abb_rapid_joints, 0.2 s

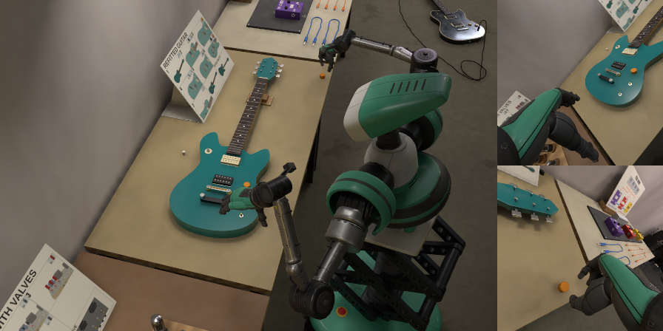R joints 134 80 -123 81 75 -54 34, 582 -578 55, -1 -2 -100, 89 -46 0, 22, tips 15 21 124, 15 72 125, 7 44 74, -10 40 66, -21 39 59. L joints 0 70 73 128 92 -113 20, 337 415 258, 0 0 -100, -100 0 0, 96, tips 15 12 123, 21 -106 124, 4 -106 125, -13 -107 122, -28 -104 102. Torso joints 144. Base. Camera -168 1114 1400, 39 -55 -74, -83 -55 -3
T_ROB_R: MoveAbsJ [133.6,80.0,-123.0,80.6,75.0,-54.3,33.6], vmax, fine, tool0;
T_ROB_R: g_MoveTo 22.1;
T_ROB_R: Set_thumb [14.9,20.9,124.1];
T_ROB_R: Set_index [15.4,72.4,125.5];
T_ROB_R: Set_middle [6.6,43.8,73.9];
T_ROB_R: Set_ring [-9.7,40.0,65.8];
T_ROB_R: Set_little [-21.4,38.8,59.2];
T_ROB_L: MoveAbsJ [0.1,69.8,72.8,127.7,91.7,-112.6,19.8], vmax, fine, tool0;
T_ROB_L: g_MoveTo 96.0;
T_ROB_L: Set_thumb [15.0,12.0,123.1];
T_ROB_L: Set_index [21.1,-105.7,124.2];
T_ROB_L: Set_middle [4.0,-106.2,125.3];
T_ROB_L: Set_ring [-12.5,-106.9,121.5];
T_ROB_L: Set_little [-28.2,-104.4,102.2];
Set_torso [143.9];
Set_base [0.0,0.0,0.0];

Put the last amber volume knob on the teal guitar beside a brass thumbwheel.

T_ROB_R: MoveAbsJ [132.8,79.5,-123.2,80.8,74.7,-53.6,34.7], vmax, fine, tool0;
T_ROB_R: g_MoveTo 21.9;
T_ROB_R: Set_thumb [14.9,21.1,124.1];
T_ROB_R: Set_middle [6.6,43.1,73.8];
T_ROB_R: Set_ring [-9.7,40.0,65.9];
T_ROB_R: Set_little [-20.9,38.8,58.4];
